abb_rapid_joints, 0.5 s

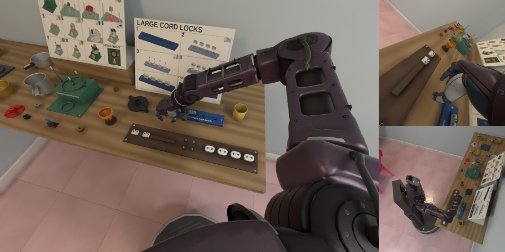R joints 96 44 -123 104 75 -24 16, 505 -94 56, 3 1 -100, 61 79 2, 20, tips 12 17 104, 12 62 105, 6 37 62, -8 34 55, -18 33 50. Torso joints 641. Base. Head -22 54. Camera 118 -30 552, 54 -22 -81, -38 -93 0
MoveAbsJ [95.6,44.0,-122.5,103.6,74.9,-23.8,15.8], vmax, fine, tool0;
g_MoveTo 20.0;
Set_thumb [12.4,16.8,104.3];
Set_index [12.4,62.0,105.2];
Set_middle [5.5,36.8,62.4];
Set_ring [-8.0,34.0,55.2];
Set_little [-17.6,32.7,49.9];
Set_torso [640.7];
Set_base [0.0,0.0,0.0];
Set_head [-22.3,54.5];

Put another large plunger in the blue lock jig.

MoveAbsJ [83.5,37.7,-108.1,87.6,118.2,-32.5,-16.9], vmax, fine, tool0;
g_MoveTo 20.1;
Set_thumb [12.3,16.9,104.3];
Set_index [12.7,61.8,105.2];
Set_middle [4.7,37.0,62.9];
Set_ring [-8.0,33.7,54.6];
Set_little [-17.4,32.8,49.9];
